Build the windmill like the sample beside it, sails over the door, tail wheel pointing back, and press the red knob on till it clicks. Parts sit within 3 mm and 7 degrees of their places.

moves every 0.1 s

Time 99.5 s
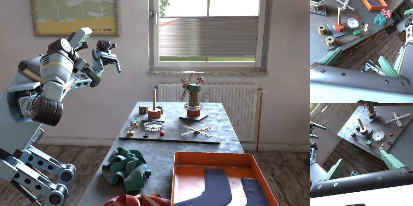C516 R425567611548563561566520428110e399587523 L431578715530565430421475444110e385604791

hold
B503502498
B511508492
B522517483
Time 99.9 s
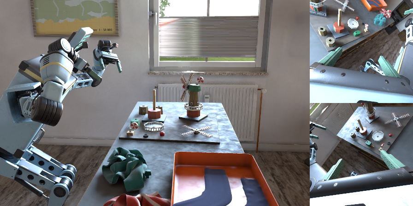C516 R425567611549563561565520427110e400587524 L433578715529565430421475444110e388604792

B531524476
B537528472
B540530470
B539529471
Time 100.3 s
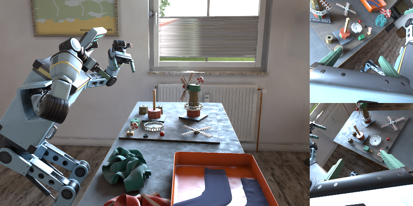C516 R438567617554563556558520421110e403587531 L455578719522565427416475452110e414604798

B534525474
B527520480
B517513487
hold
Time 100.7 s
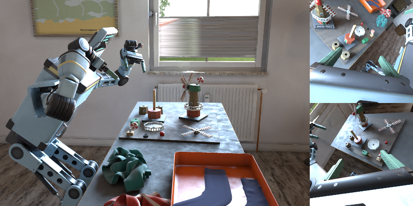C516 R447567620557563553554520418110e407587536 L469579721518565426414475457110e434604802

hold
hold
hold
hold
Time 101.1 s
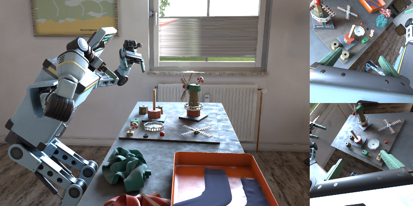C516 R446567619557563553554520418110e407587536 L468578720519565426414475456110e434604802

hold
hold
L504503494501503499500
L510506488502506498460
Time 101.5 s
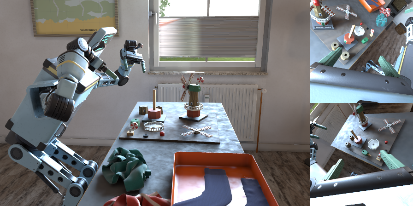C516 R446567619557563553554520418110e407587536 L469579719517565426412476459110e435604802

L517509481503509497460
L522512475504512496460
L525514470505515495460
L526514468505515494468
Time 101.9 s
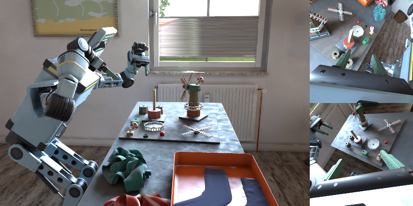C516 R446567619557563553554520418110e407587536 L479584708507569428404484476054e446606791

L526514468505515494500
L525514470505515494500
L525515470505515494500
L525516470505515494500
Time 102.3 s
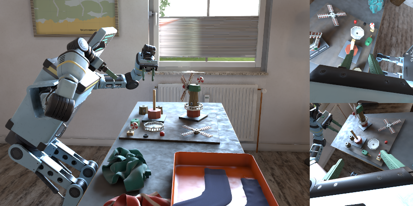C516 R446567619557563553554520418110e407587536 L490591694497574433400494498044e457606776

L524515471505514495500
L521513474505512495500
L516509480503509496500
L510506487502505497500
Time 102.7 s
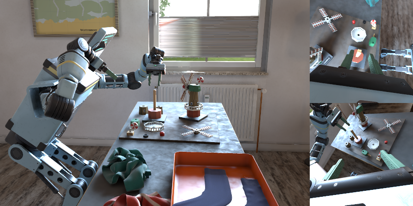C516 R446567619557563553554520418110e407587536 L498595684490578439401499514044e462603762

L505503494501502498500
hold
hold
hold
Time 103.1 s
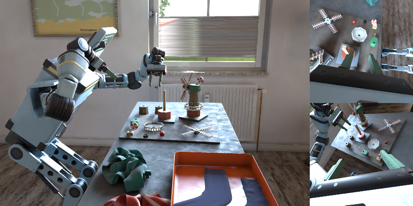C516 R446567619557563553554520418110e407587536 L498596683491579439401500515044e463602760

hold
hold
L508501498
L516502496
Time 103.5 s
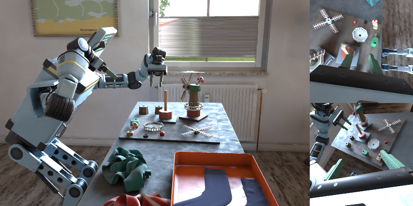C516 R446567619557563553554520418110e407587536 L501596683491579439401500515044e463602760

L522502493
L525501491
L522500492
L515501495
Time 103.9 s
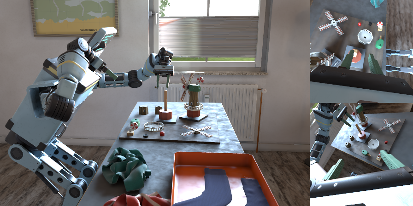C516 R446567619557563553554520418110e407587536 L510597679490579439401500516044e465598752

L508500497
hold
L500500500
hold
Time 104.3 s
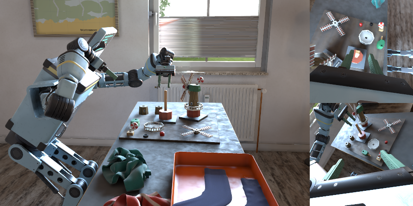C516 R446567619557563553554520418110e407587536 L511597679491579439401500515044e465597751

hold
hold
L504506496
L508513492
L506519490
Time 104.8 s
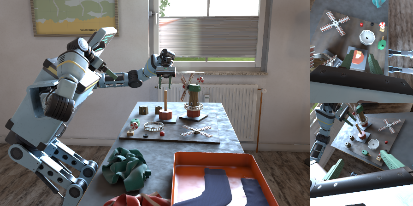C516 R446567619557563553554520418110e407587536 L513599677491579439401500515044e466598749

L502521492
L500521494
L499520495
L499516495
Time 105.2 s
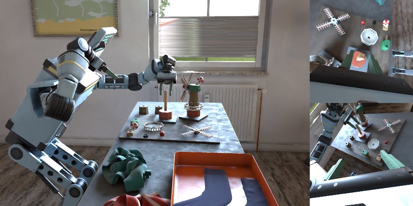C516 R446567619557563553554520418110e407587536 L513608674491579439401500515044e465603749

L499511496
L500505498
hold
hold
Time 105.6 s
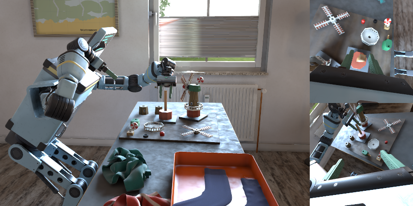C516 R446567619557563553554520418110e407587536 L513611673491579439401500515044e465605749

L500500500500500500460
L500500500500500500460
L500500500500500500460
hold
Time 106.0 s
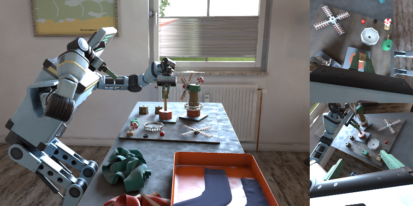C516 R446567619557563553554520418110e407587536 L513611673491579439401500515014e465605749

hold
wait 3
L500491500
L500483500500499500500
L500481500500495500500
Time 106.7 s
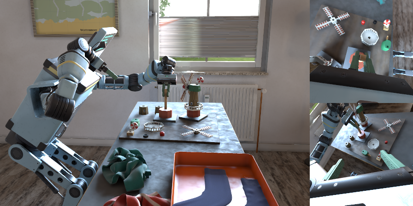C516 R446567619557563553554520418110e407587536 L513609673491579439401500515014e466603749

L500485501499491499500
L501492501499487500500
L502496501499484500500
L502498500500483500500
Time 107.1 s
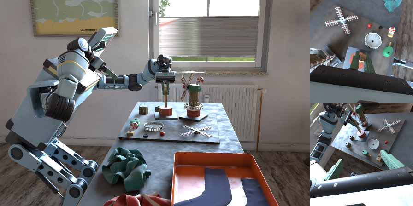C516 R446567619557563553554520418110e407587536 L514606673505578438400500493014e465604752

L501497501500483500500
L501497500500482500500
L502498501500482500500
L501497501500482501500
